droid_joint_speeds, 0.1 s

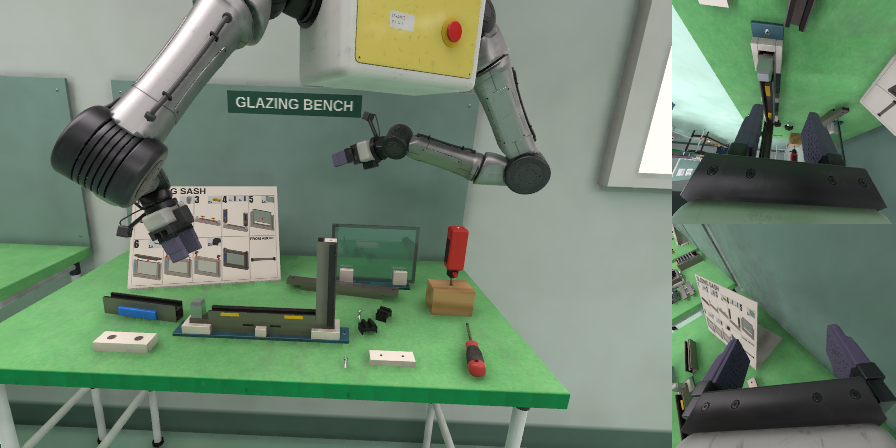R joints -20 31 -33 140 -18 -41 -148, 329 -116 366, 85 40 -34, 42 -91 0, 94. L joints -24 38 1 108 58 -92 -116, 222 361 176, -25 -36 -90, 81 -58 1, 48. Torso joints 682. Base. Camera -591 440 455, 84 -48 -26, -49 -87 4

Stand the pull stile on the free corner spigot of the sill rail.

[0.01, 0.00, 0.00, 0.01, 0.01, -0.01, 0.00, 0.00, 0.40, 0.10, -0.11, -0.66, -0.13, 0.21, -0.43, 0.49, -0.003, 0.000, 0.000, 0.00]
